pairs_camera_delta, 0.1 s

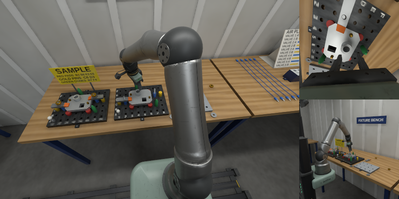R -74 -87 768, 14 54 83, -58 -63 52, 46. Base. Camera 665, 0 -63 -78

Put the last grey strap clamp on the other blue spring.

position x=+49 y=-22 z=+24 rotation rx=-1.5 ry=-9.7 rz=-9.5 | base forward=+0 left=+0 turn_left=+0.0
